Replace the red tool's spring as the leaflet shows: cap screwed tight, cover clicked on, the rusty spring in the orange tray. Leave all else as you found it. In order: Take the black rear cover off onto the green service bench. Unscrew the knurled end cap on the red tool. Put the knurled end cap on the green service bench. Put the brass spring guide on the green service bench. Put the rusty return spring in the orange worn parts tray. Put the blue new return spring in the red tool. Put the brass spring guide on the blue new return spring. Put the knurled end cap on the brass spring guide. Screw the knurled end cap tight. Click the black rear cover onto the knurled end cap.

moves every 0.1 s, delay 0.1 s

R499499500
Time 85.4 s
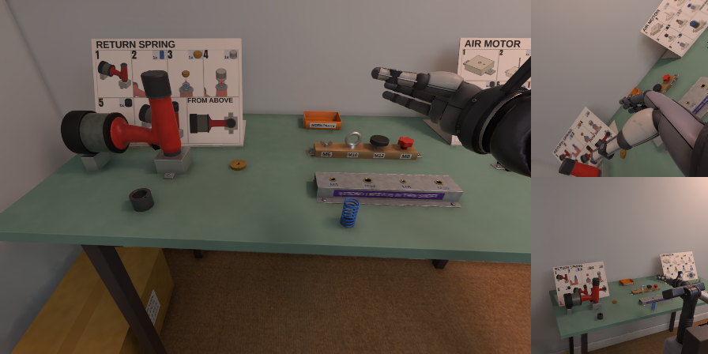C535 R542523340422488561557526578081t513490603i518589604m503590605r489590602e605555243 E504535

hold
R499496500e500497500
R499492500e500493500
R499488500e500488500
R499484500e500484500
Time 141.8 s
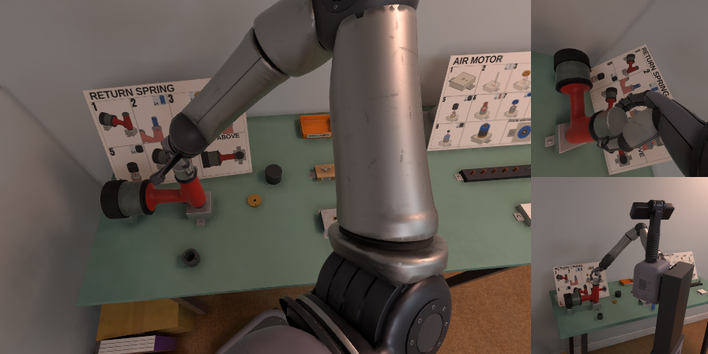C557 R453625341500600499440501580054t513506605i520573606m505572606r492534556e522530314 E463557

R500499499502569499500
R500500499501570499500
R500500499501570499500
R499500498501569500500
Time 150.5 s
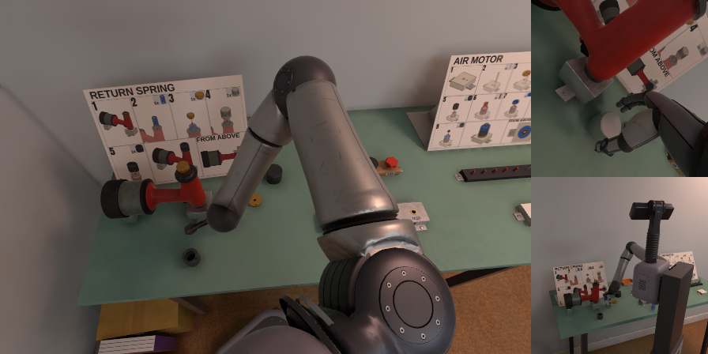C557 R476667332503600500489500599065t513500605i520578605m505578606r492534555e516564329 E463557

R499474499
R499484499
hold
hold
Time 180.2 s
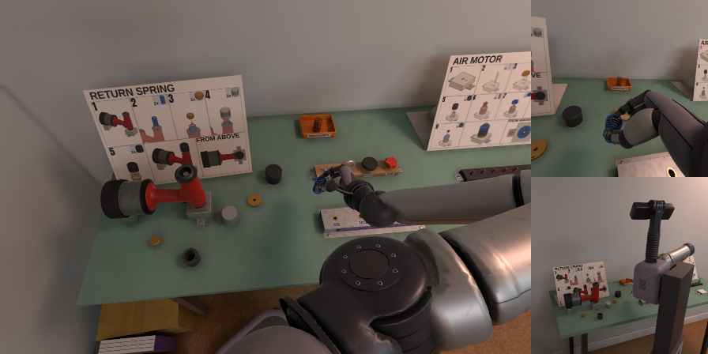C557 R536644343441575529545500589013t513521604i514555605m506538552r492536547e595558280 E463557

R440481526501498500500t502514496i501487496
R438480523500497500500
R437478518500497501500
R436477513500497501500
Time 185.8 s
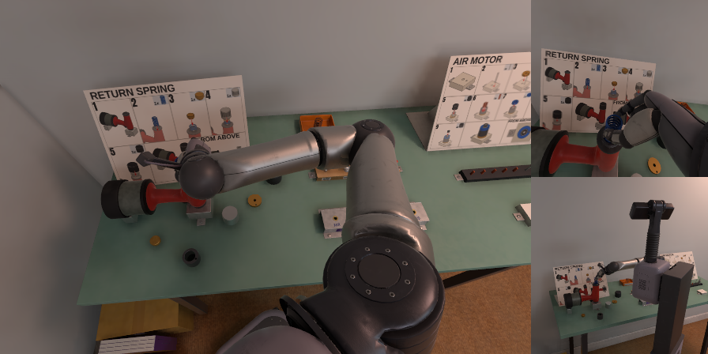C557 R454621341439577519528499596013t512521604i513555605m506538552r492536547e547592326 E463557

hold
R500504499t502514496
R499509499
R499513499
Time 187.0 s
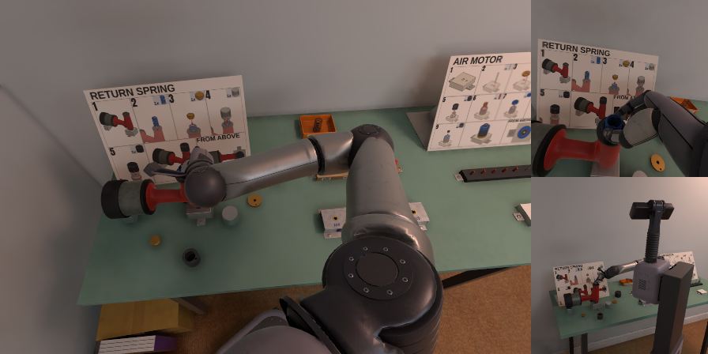C557 R454629341439577519529499596014t513520604i512556605m506538552r492536547e547594326 E463557

Rt500497500i500503500
Rt500496500i500504500
Rt500493500i500507500m500499504r500499504
R499500499t500496500i500506500m500500506r500498505
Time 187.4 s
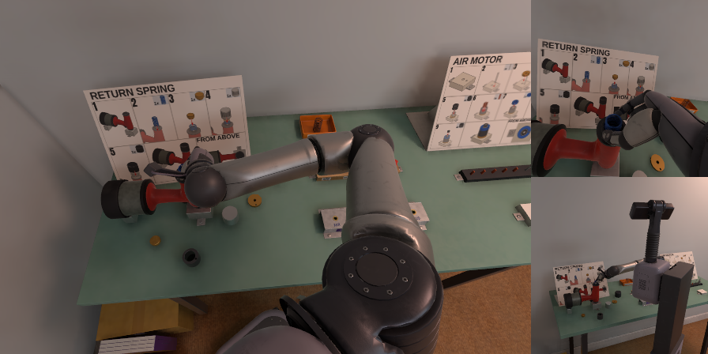C557 R454629341439577519529499596020t512517604i512560605m506537552r492536547e547594326 E463557

Rm500501506r500498505
Rm500500505r500499504
Rm500499504r500500503
Rm500499503
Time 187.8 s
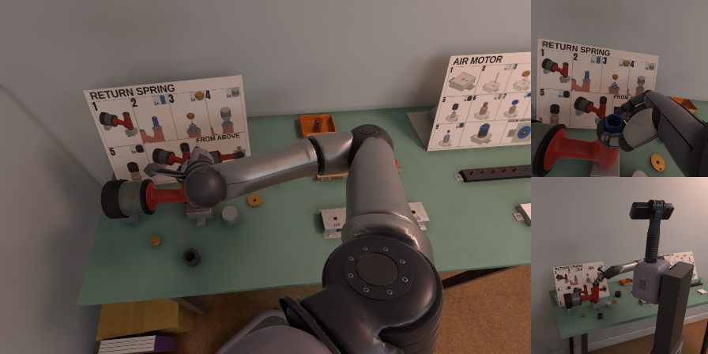C557 R454629341439577519529499596025t512513604i512565605m506537560r492533554e547595326 E463557

hold
Rr500500501
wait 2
R504490498t500499500i500502500
R507480497t500497500i500503500
R511472496e511490500
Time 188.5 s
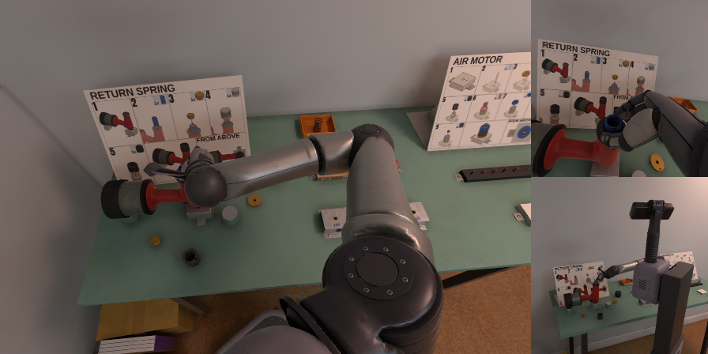C557 R455627340439577519528499596026t512513604i512566605m506536562r492534555e548594326 E463557

R510470494t500497500i500502500
R504475488500498501500
R493481480500496501500t500498500i500502500
R479492469500494502500
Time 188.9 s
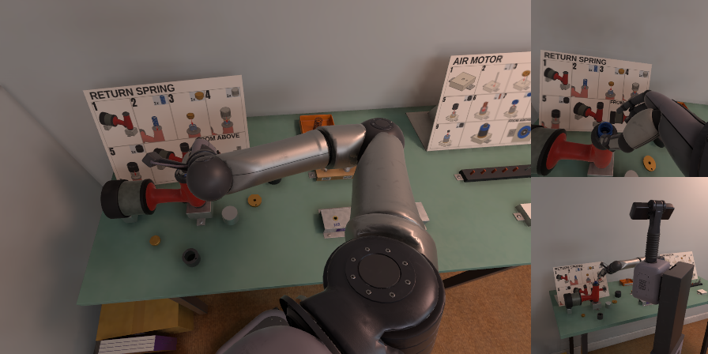C557 R457618338439577518528499596030t512510604i512568605m506536562r492534555e550591326 E463557

R467502460500492502500t500498500i500502500e465514505
R460512455500491503500e457521502
R459520455500490503500t500498500i500502500e456524498
R463533460500490503500e465526494
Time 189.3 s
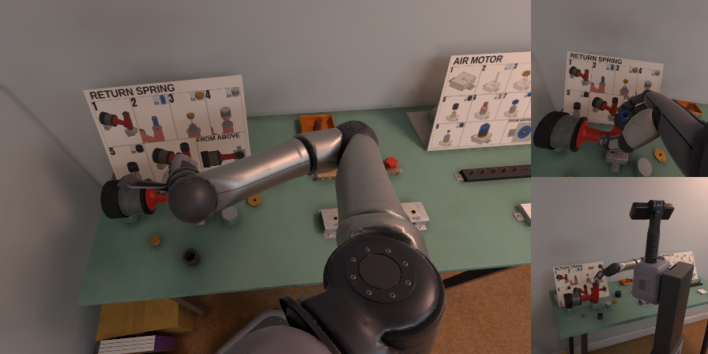C557 R447619326435575513519500598033t512508604i512570605m506536562r492534555e541594327 E463557

R469545468501490503500
R477556477500488502500
R483562485500487502500
R490565493500486501500e508520490
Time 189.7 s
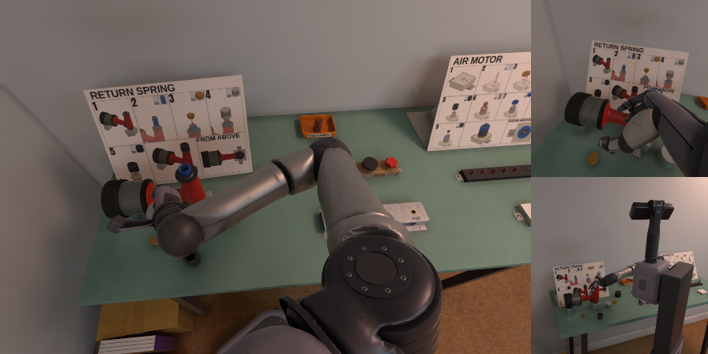C557 R437634316432574505507500600034t512507604i512572605m506536562r492534555e531602325 E463557

R494567497500487501500e511519490
R497564501500488500500e510517490
R499559503500490500500e508515491
R501548503500492500500
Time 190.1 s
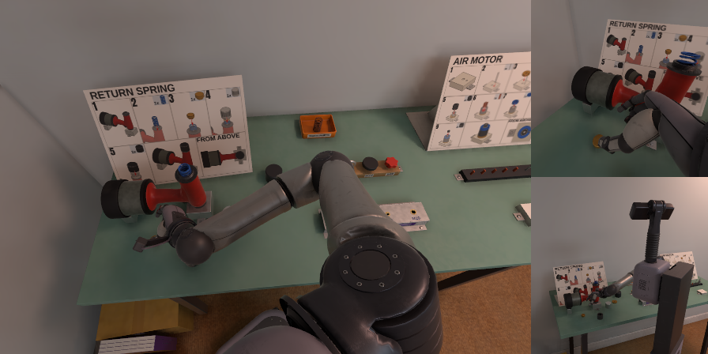C557 R434656315432573495493500600034t512507604i512572605m506536562r492534555e533608322 E463557

R501536503500494500500
R501520502
hold
R500503500
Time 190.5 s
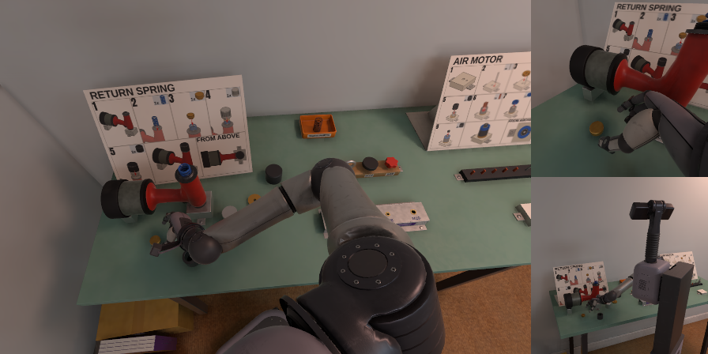C557 R435667316432573491486500599034t512507604i512572605m506536562r492534555e535612320 E463557

hold
hold
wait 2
R492507498t500503500i500499500
R485515497t501508500i501494500m500500499r500500499
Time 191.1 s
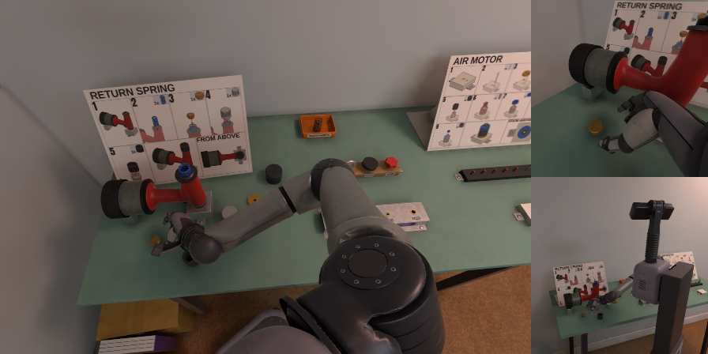C557 R435667316432573491486500599034t512507604i512572605m506536562r492534555e535612320 E463557

R480520496499501500500t500505500i500496500m500500501r499500500
R481520496t500504500i500495500r500500501
R483517497499502500500t500503500m500500501r500500501
R486515497t501508499i501493499m500500498r500500498
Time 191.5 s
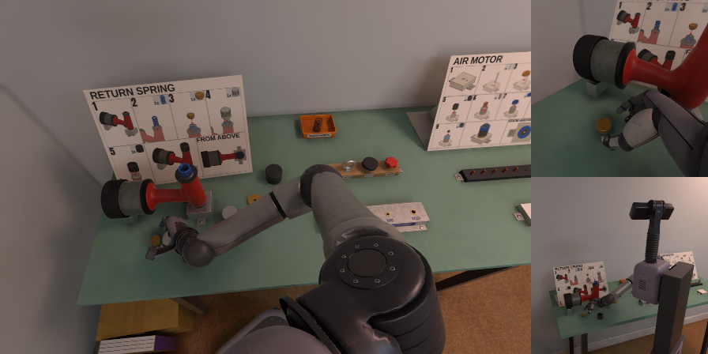C557 R430673315432573490487501599026t513513604i512567605m506536562r491534555e529615318 E463557

R490510498t500504500i500494500m499500500r500500499
R494505498500500500500t500503500i500495500
Rt500502501i500496501m500500501r500500501
R499500499501499500500t500503501i500495500
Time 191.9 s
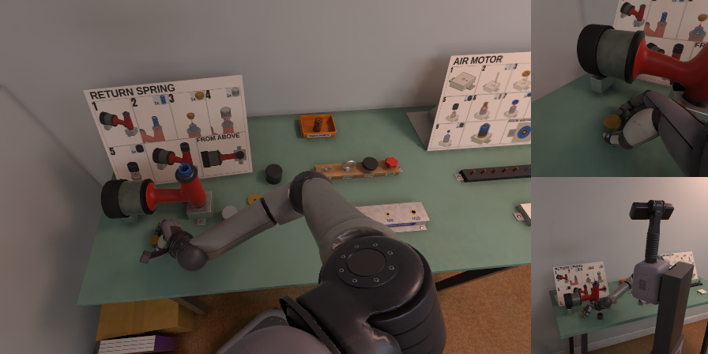C557 R426677314432573491488501599018t513518604i513561605m505536562r491534555e525617316 E463557

Rt500504500i500494500
R500500500501499500500t500505500
Rt500504499i501495499
Rt500509498i501490497m500500498r500500498
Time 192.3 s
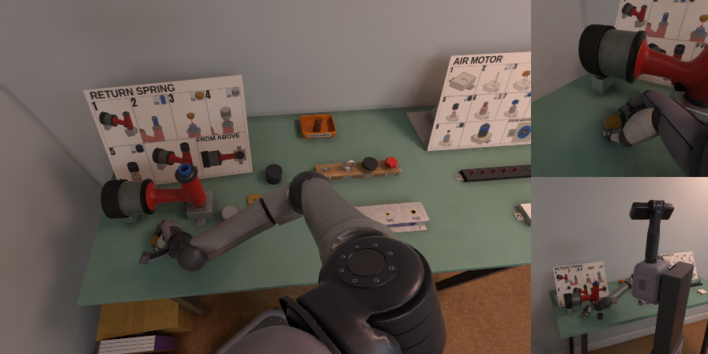C557 R426677314432573491487501599014t513520605i513557606m505536562r491534555e524617316 E463557

Rt501514496i502485495m500500497
Rt501515496r500500497
R500499499t501516496i502485496m500500497
Ri502486496m500500497r500500498
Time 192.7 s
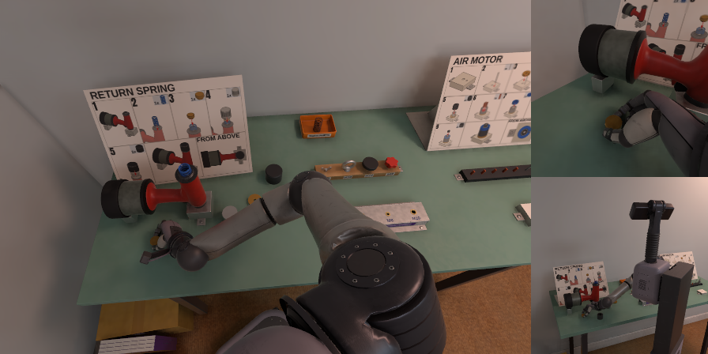C557 R426677315432573491487500599013t513521605i513556605m505536560r491534553e525617316 E463557

R500493499r500500498
R500483499m500500497r500500498
R501472500e507491507
R502463501m500500498r500501498e509487510
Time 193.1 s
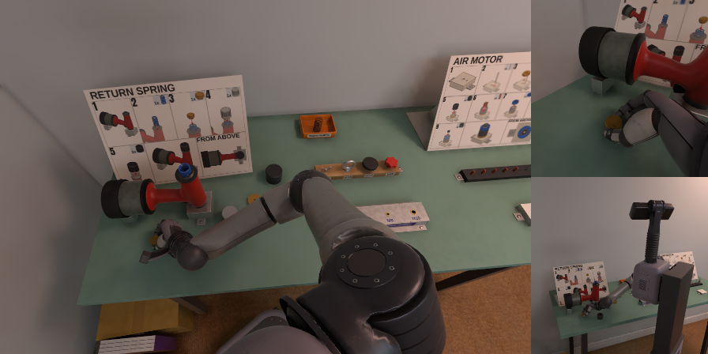C557 R426675315432573491487500599013t513521605i513556605m506537556r491534551e525616317 E463557

R504454504m500500498r500501498e512482513
R506444506e514475516
R509436509e516471517
R510432509m500501499r500501499
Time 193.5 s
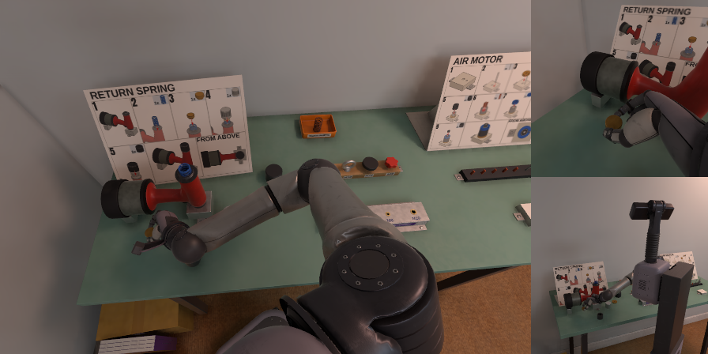C557 R427661316432573491487500599013t513521605i513556605m506537554r491535549e528611321 E463557

R513431511
R515432513
R521435519e528463511
R527441525e537466506
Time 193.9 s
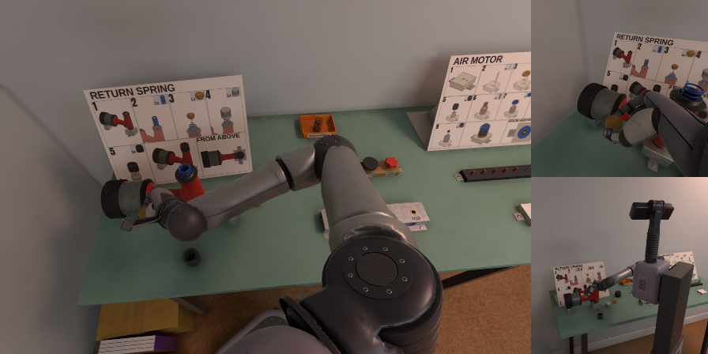C557 R431639320432573491487500599013t513521605i513556605m506538553r491536548e534599326 E463557

R535451532
R542462538
R543474539
R540483537
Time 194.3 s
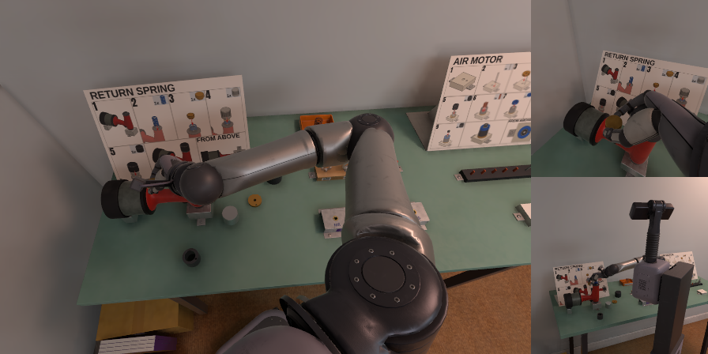C557 R442622329432573491487500599013t513521605i513556605m506538553r491536548e548588327 E463557

R531494528
R519507517501500499500
R509513508
hold
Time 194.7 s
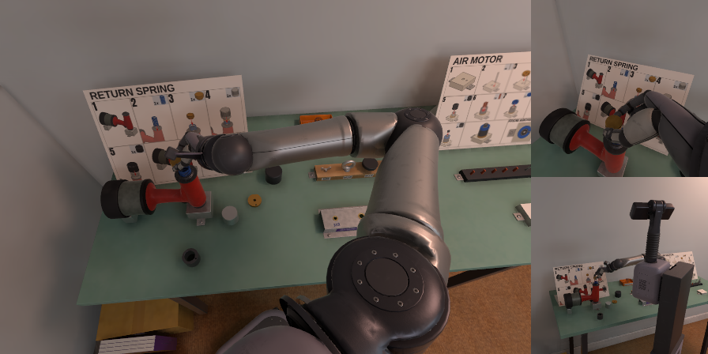C557 R453619340432573491487500599013t513521605i513556605m506538553r491536548e561583323 E463557

R501505501500500500500
hold
R500500499
hold
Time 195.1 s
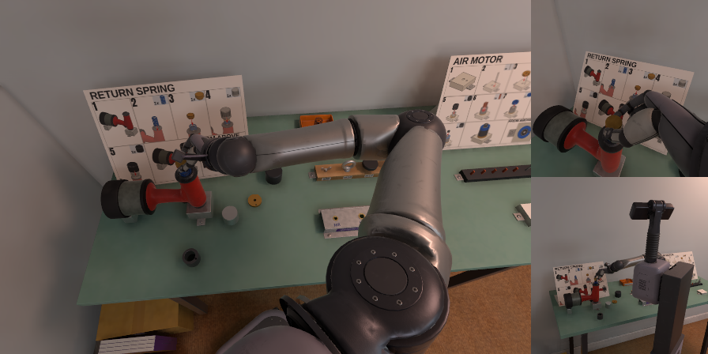C557 R454622341432573491486500599013t513521605i513556605m506538553r491536548e562583322 E463557

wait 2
R499501500499500500500
R498504500498500500500
R498506500
R499506500
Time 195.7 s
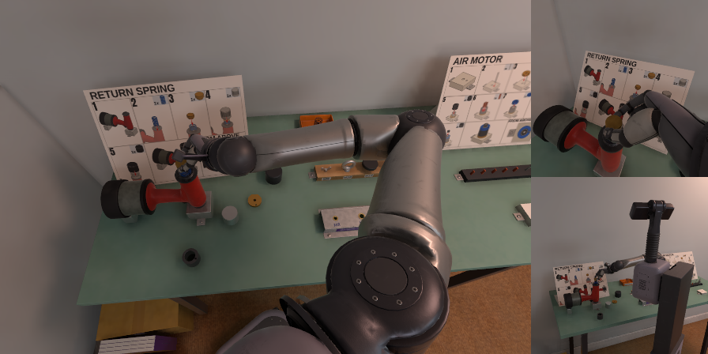C557 R454623341432573490486501599013t513521605i513556605m506538553r491536548e562583322 E463557

R499506499
R499505499
R499504499
hold
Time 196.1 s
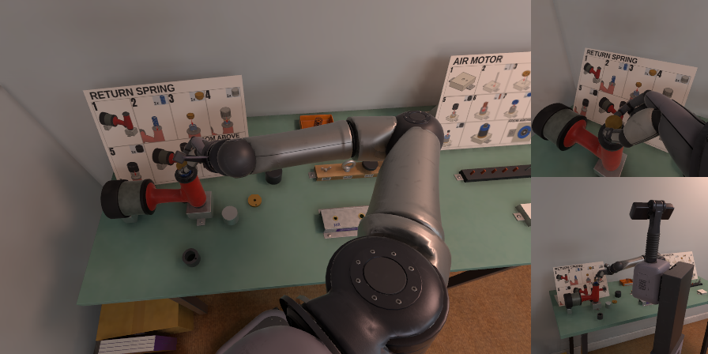C557 R454625341432573489486502599013t513521605i513556605m506538553r491536548e562584323 E463557

hold
hold
Rt500508498i501492498
Rt499500500i500499500
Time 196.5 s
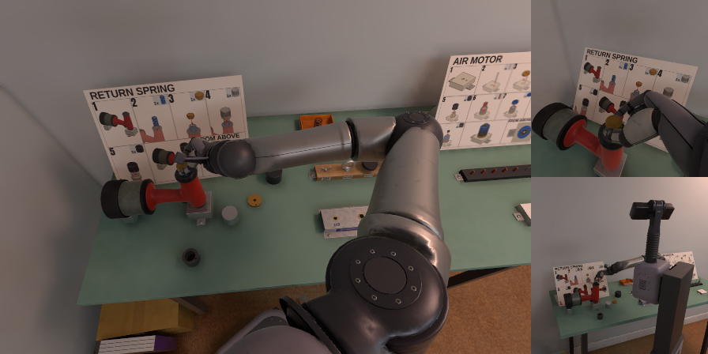C557 R454625341432573489486502599013t513521605i513556605m506538553r491536548e561584323 E463557

Rt500498500i500502500
Rt500498500i500503500
Rt500497500i500504500
Rt500493500i500508500m500499502r500499502
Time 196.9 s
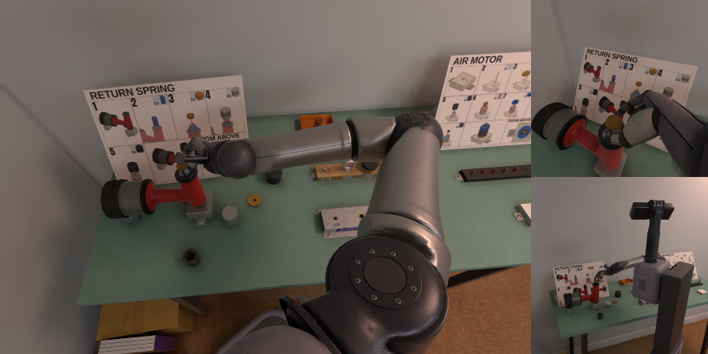C557 R454626341432573489486502599017t513518605i513558606m506538553r491536548e562584323 E463557

Rt500492500i500509500m500500505r500499504
Rt500495500m500500505r500498505
Rm500500505r500499505
Rm500500504
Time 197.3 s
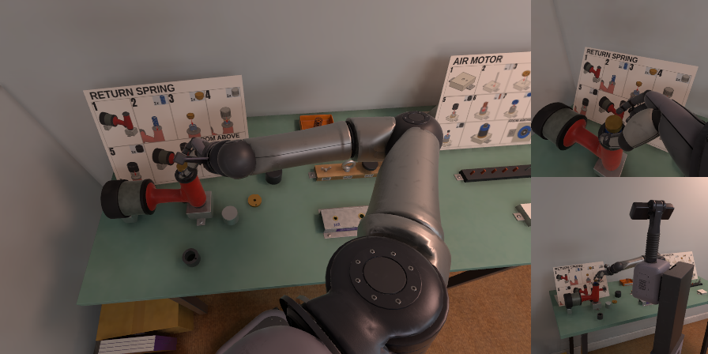C557 R454626341432573489486502599028t513511605i513567606m506537558r491534552e561584323 E463557

R502494499t500498500i500502500m500499504r500500502
R506485500e508497496
R511475501t500495500i500504500r500500501
R515468501
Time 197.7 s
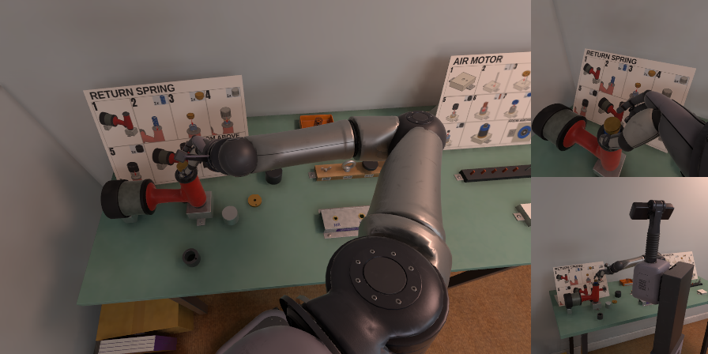C557 R455623341432573489486502599030t513510605i513569606m506536562r491534555e562584322 E463557

R515467501t500496500i500504500
R513470501
R509478501
hold
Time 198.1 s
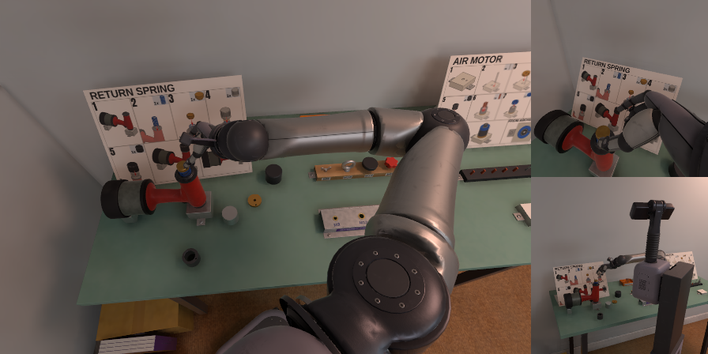C557 R460613342432573490487502599036t513506605i513573606m506536562r491534555e568580320 E463557

hold
hold
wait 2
Rt500498500i501502500m499500504
Rt500493500i503508500m499504518
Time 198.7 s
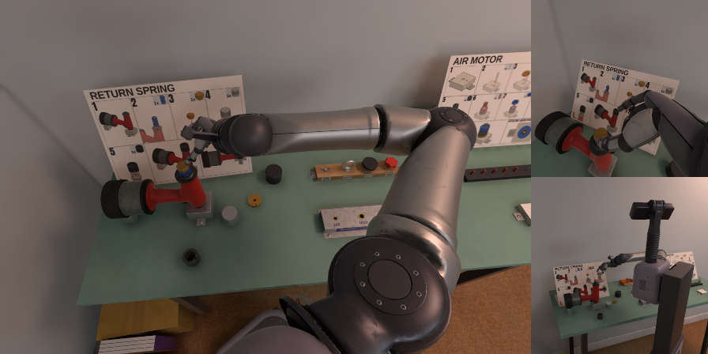C557 R461611342432573489486502599037t512505605i513574606m506536562r491534555e569578319 E463557

Rt500488500i505512500m499521536
Rt500487499i505512499m500541537
Rt500491498i505508498m500543524
Ri503503499m501532507
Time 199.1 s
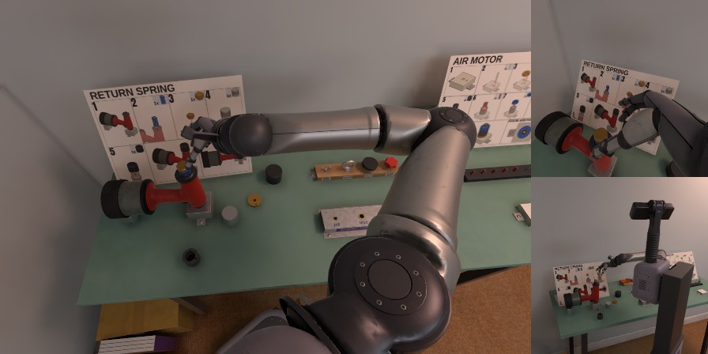C557 R461611342432573489486502599070t512493604i518587605m504563603r491534555e569578319 E463557

Rm501519500
hold
hold
hold
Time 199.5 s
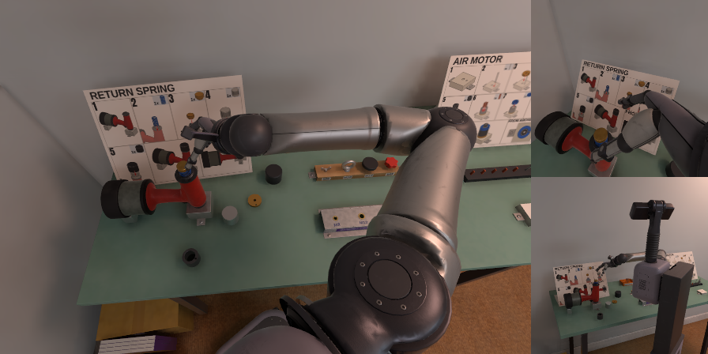C557 R461611342432573489486502599081t512490603i520587605m505589605r491534555e569578319 E463557

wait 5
R500501499500500499500t500502501i500499500m500497500
R502509497501500495500t500500501i500501499m500499500
R505519495502500491500t500502501i500501500m500498501
R509531492502500486500m500499500
R511540491503500482500t500503501i500501500m500497500
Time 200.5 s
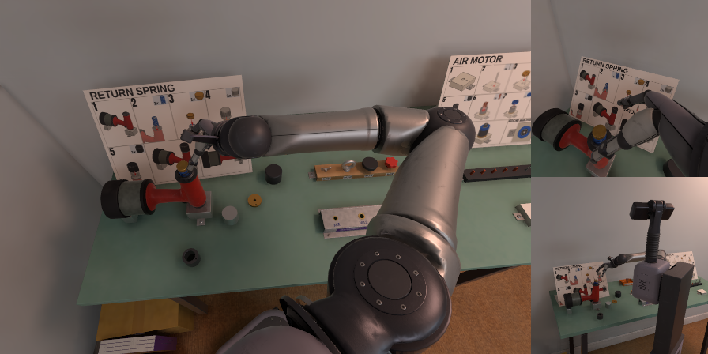C557 R462614341436576490487502599081t512490604i520585606m505588605r491534555e568579319 E463557

R513546489503500479500t500504501i500499500m500498500
R514548489504500478500i500497500m500497500
R514549489504501477500t500504501i500499500e483515508
R514549489504501477500t500501500m500497500e480518508
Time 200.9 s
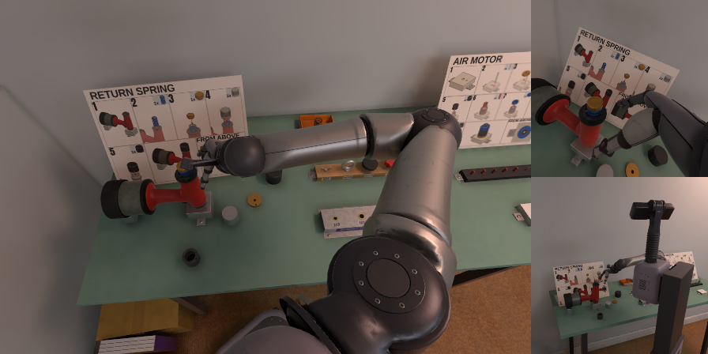C557 R466628339453588492487501599077t513495605i520583606m505585605r491534555e565581321 E463557

R514550489504501477500t500502500i500504499m500499500
R513550489503500478500t500506501i500502499m500497500r500500498
R513548489503500479500t500501500m500498500r500500501
R512544490503500480500t500500499i500499499m500498500r500500501
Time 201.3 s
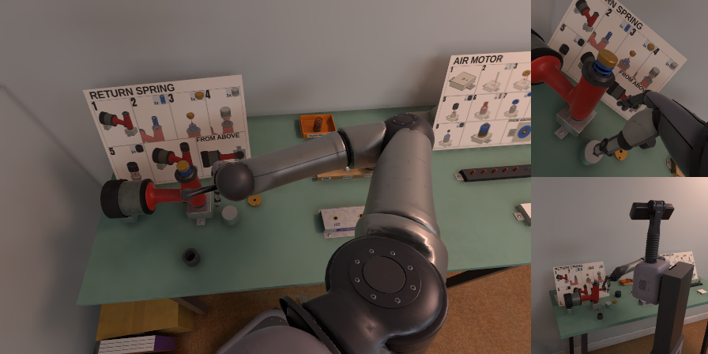C557 R472645335477597497488501599073t513498605i520583606m505583605r491534555e558587324 E463557

R510536491503500483500t500497499i500501499r500500501
R507527493503500487500t500503500i500499500m500496500r500500499
R504516496t500500499i500498500m500499500r501500500
Rt500505500m500498500r500500499
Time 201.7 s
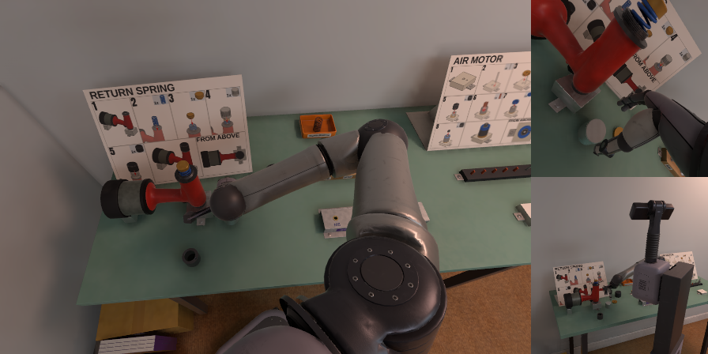C557 R476658333497600499488500599071t513498605i520583605m505580605r491534555e551591325 E463557

Rt500499500m500502500r500500501
R500500499t500498500
hold
hold
hold
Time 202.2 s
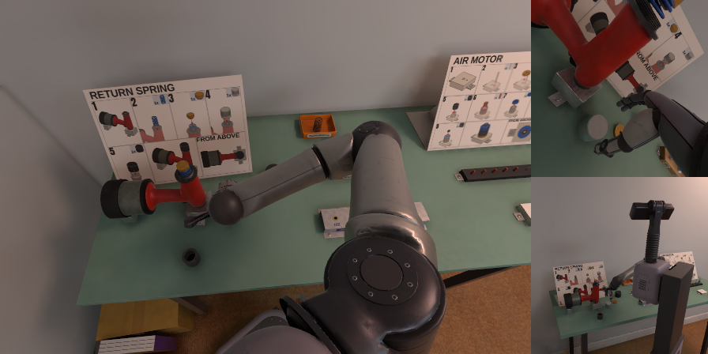C557 R477660332500600500488500599070t513498604i519580605m505581605r492534556e550592326 E463557

R499511499t500505500i500499500m500498500r500500499e499507498
R499522498500501500500t501518501i500492501m500491500r500500498e496513497
R499528498t500504500i500496500m500495500r500500499
R499527499500502500500t500507500i500496500m500496500
R499524499500502500500t501518497i500490499m500490499r500500498
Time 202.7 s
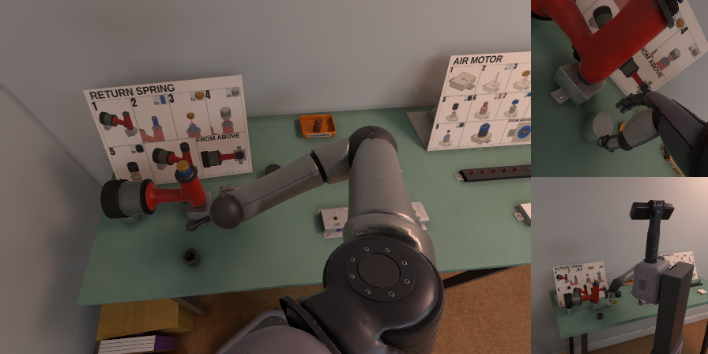C557 R477666332500600500489500599053t513509605i519575606m505575605r492534555e549595325 E463557

R499521499500502500500t500501500i501496500m500495500r500500501
R499515499t500498500i501495500m500495500
Rt500508499i500496500m500496500r500500501
R500503499500499500500t502529492i499486498m500487497r500500498
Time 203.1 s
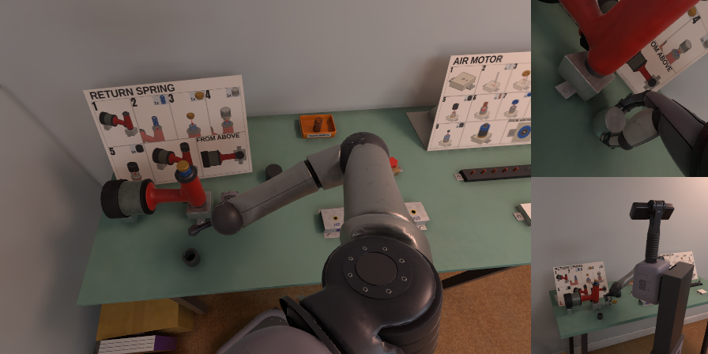C557 R476673332500600500491500600045t513512605i520570606m505570605r492534555e546599325 E463557

R500500499t504543482i498479495m500480493
Rt505542481i498478495m500479493r500500497
R499499500500499500500t504538484
Rt503532489i498483497m500483496r500500498
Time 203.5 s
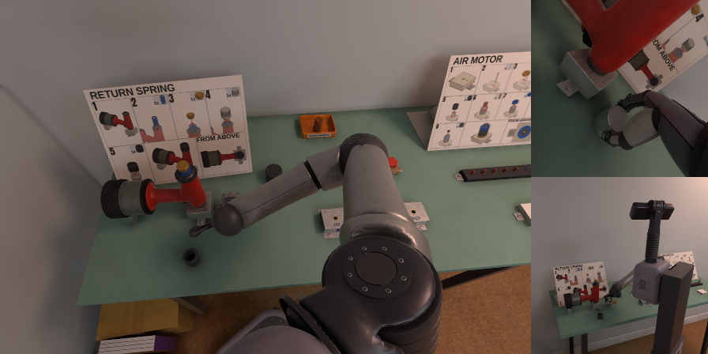C557 R477674332500600500490500600038t513517604i521567605m505568605r492534553e546599324 E463557

R499499499500499500500t502524493i498487498m500487497r500500498
Rt501517496i498491499m500491499r500500498
Rt501512497i498494499m500493499r500500498
Rt501509498i498495499m500495499r500501498
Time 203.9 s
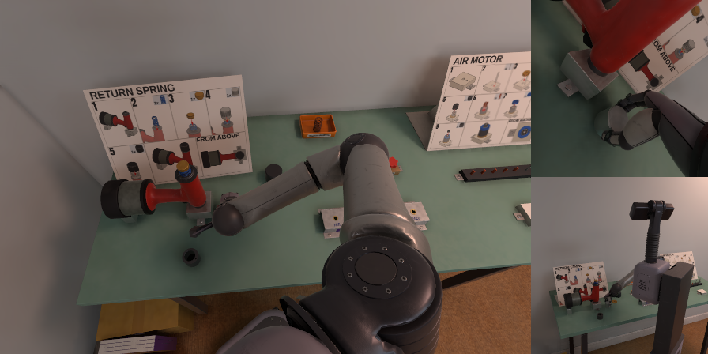C557 R476674332500600500489500599039t513516605i521567605m505568605r492534550e547599324 E463557

Rt501507499i499496500m500496499
R500494500m500495499
R500483500t501514498i499493500m500493499r500501500
R499471499500497500500t502523494i499489498m500489497
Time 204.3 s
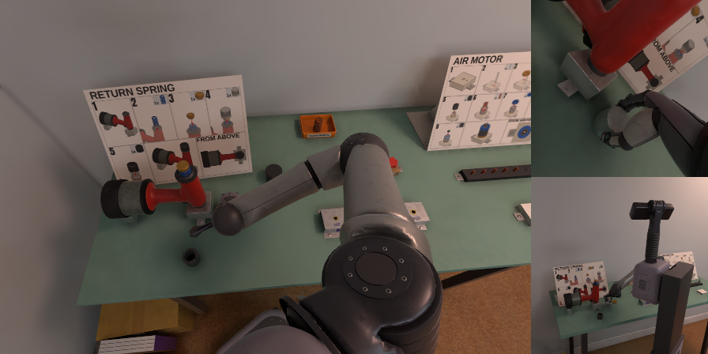C557 R477673332500600500489500599041t513515604i520568606m505568605r492535548e547598324 E463557

R497463497500492500500t503528492i499486498m500486497r500501499
R495457496500486500500t502526493e516481501
R494452495500481500500t502524494i498488498m500487497e519478500
R493449495500477500500t502521495i498490499m500490498e521475499
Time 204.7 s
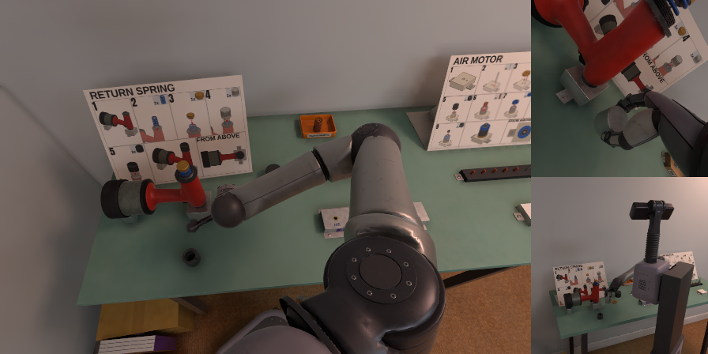C557 R476661332500600500479500598039t513516605i521567605m505567605r492536548e550593325 E463557

R493447495500475500500t501517496i498493499m500492498e521476497
R493447494500475500500t501513498i499495500m500494499
R493448494500475500500t501510498i499495499m500495499
R492450495500475500500
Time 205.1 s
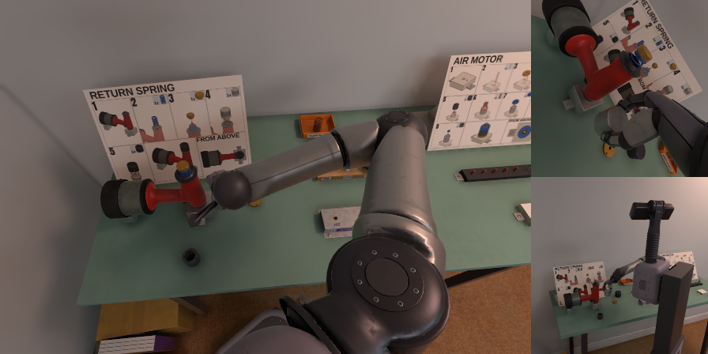C557 R473644330500600500453500588040t513515605i520568606m505568605r492536547e557585325 E463557

R491452496500474500500t501512498i499494499m500494499
R490456497500474500500t501517496i499492499m500491498
R490459499500474500500t501524494i499488499m500488497
R488462501500475500500t501525493i499487498
